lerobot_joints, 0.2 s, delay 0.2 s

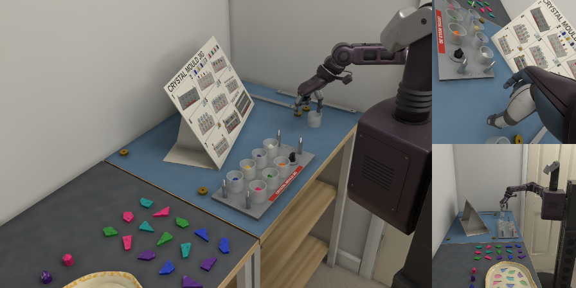R joints 97 67 -98 110 104 -53 -19, 468 -190 104, 0 0 -100, 53 85 0, 39, tips 13 4 104, 12 75 106, 5 36 62, -9 34 55, -18 32 50. Torso joints 614. Base. Camera -277 675 759, 68 -46 -57, -59 -80 -6
{"j1.pos": 97.4, "j2.pos": 66.7, "j3.pos": -97.8, "j4.pos": 109.8, "j5.pos": 104.0, "j6.pos": -52.6, "j7.pos": -19.3, "grip.pos": 48, "thumb_x.pos": 12.7, "thumb_y.pos": 4.2, "thumb_z.pos": 104.5, "index_x.pos": 12.4, "index_y.pos": 74.6, "index_z.pos": 105.6, "middle_x.pos": 5.5, "middle_y.pos": 36.2, "middle_z.pos": 61.9, "ring_x.pos": -8.8, "ring_y.pos": 34.3, "ring_z.pos": 55.0, "little_x.pos": -18.1, "little_y.pos": 32.5, "little_z.pos": 50.3, "t1.pos": 613.6, "forward.pos": 0.0, "left.pos": 0.0, "turn_left.pos": 0.0}

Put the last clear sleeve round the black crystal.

{"j1.pos": 95.1, "j2.pos": 68.5, "j3.pos": -98.4, "j4.pos": 94.9, "j5.pos": 111.1, "j6.pos": -54.3, "j7.pos": -34.4, "grip.pos": 48, "thumb_x.pos": 12.7, "thumb_y.pos": 3.6, "thumb_z.pos": 104.5, "index_x.pos": 12.4, "index_y.pos": 75.1, "index_z.pos": 105.6, "middle_x.pos": 5.5, "middle_y.pos": 36.2, "middle_z.pos": 62.0, "ring_x.pos": -8.8, "ring_y.pos": 34.3, "ring_z.pos": 55.0, "little_x.pos": -17.9, "little_y.pos": 32.4, "little_z.pos": 50.3, "t1.pos": 613.3, "forward.pos": 0.0, "left.pos": 0.0, "turn_left.pos": 0.0}
